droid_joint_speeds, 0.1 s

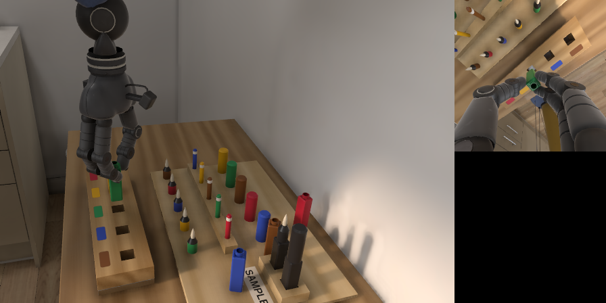R joints 123 21 -117 124 -61 18 -50, 596 -12 139, 0 0 -100, -49 -87 0, 14, tips 0 -19 177, 15 18 179, -15 17 178. Torso joints 591. Camera 718 -651 517, 11 87 -47, 99 -9 6

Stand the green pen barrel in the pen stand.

[-0.04, -0.17, -0.05, -0.01, -0.07, -0.12, 0.00, 1.00, 0.000, 0.000, 0.000, 0.000, 0.000, 0.000, 0.000, 0.000, 0.000, 0.000]
